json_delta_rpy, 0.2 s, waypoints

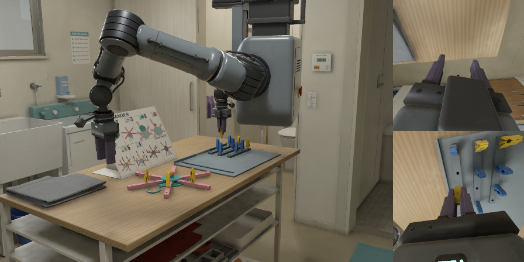R 369 -731 121, 0 -1 -100, -97 26 0, 14. L 495 235 206, 0 -1 -100, -85 53 0, 59. Base. Camera -199 1309 542, 32 -93 -20, -94 -33 -1

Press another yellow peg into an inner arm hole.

{"right": {"position": {"x": 12.2, "y": 43.6, "z": 21.0}, "rotation": {"roll": 0.3, "pitch": 0.4, "yaw": 7.0}, "grip": 0.00}, "left": {"position": {"x": -0.2, "y": 0.5, "z": 0.1}, "rotation": {"roll": 0.1, "pitch": 0.0, "yaw": 0.0}}}
